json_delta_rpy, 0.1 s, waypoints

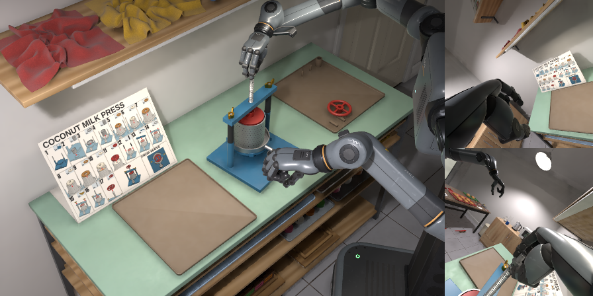R 639 -115 1148, 13 46 -88, 24 85 47, 14, tips 17 31 122, 25 63 125, 6 60 123, -13 40 65. L 490 399 1231, 34 0 -94, -94 0 -34, 24, tips 17 -18 124, 26 -74 125, 6 -44 75, -13 -40 66. Base. Camera 430 1316 2236, 15 -70 -70, -98 -21 0

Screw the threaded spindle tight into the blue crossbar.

{"right": {"position": {"x": -2.4, "y": 1.5, "z": 2.0}, "rotation": {"roll": 0.1, "pitch": 0.1, "yaw": -34.9}, "grip": 0.00, "thumb": {"thumb_x": 4.6, "thumb_y": 30.1, "thumb_z": -12.3}, "index": {"index_x": -1.5, "index_y": -18.6, "index_z": -7.0}, "middle": {"middle_x": 0.0, "middle_y": -11.6, "middle_z": -5.3}, "ring": {"ring_x": 0.0, "ring_y": 0.0, "ring_z": -3.9}}, "left": {"position": {"x": -0.7, "y": -0.4, "z": 0.7}, "rotation": {"roll": 0.2, "pitch": 0.0, "yaw": -0.1}, "thumb": {"thumb_x": 0.1, "thumb_y": 0.6, "thumb_z": 0.0}, "index": {"index_x": -0.6, "index_y": 0.4, "index_z": -0.1}, "middle": {"middle_x": 0.0, "middle_y": 0.0, "middle_z": 0.1}, "ring": {"ring_x": -0.1, "ring_y": 0.0, "ring_z": 0.1}}, "base": {"forward": 0.1, "left": 0.0, "turn_left": 0.0}}
